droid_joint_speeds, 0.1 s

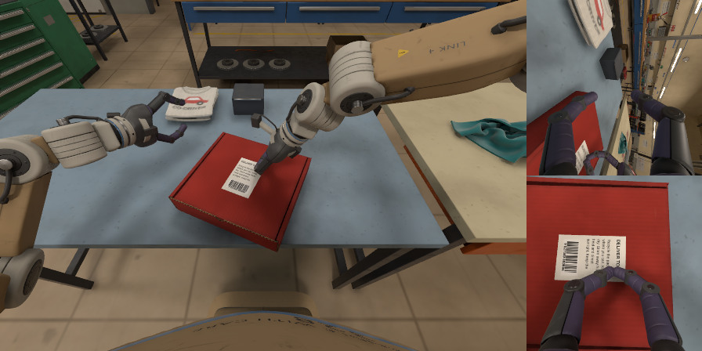R joints 114 8 -121 94 -32 7 -154, 452 11 80, 20 46 -87, 92 -40 0, 0, tips 0 -7 145, 0 5 146. L joints 30 32 -7 115 -56 -36 -113, 552 218 164, 83 -44 -34, 31 -14 94, 49, tips 0 33 146, 0 -33 146. Torso joints 423. Base. Head 0 52. Camera 103 1 484, 61 0 -79, 0 -100 0

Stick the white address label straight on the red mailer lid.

[0.09, -0.01, 0.08, 0.13, -0.07, -0.04, 0.12, 1.00, 0.000, 0.000, 0.000, 0.000, 0.000, 0.000, -0.01, 0.01, 0.01, 0.02, 0.00, 0.00, 0.01, 0.61, 0.000, 0.000, 0.000, 0.000, 0.000, 0.000, 0.001, 0.000, 0.000, 0.00, 0.00, 0.00]
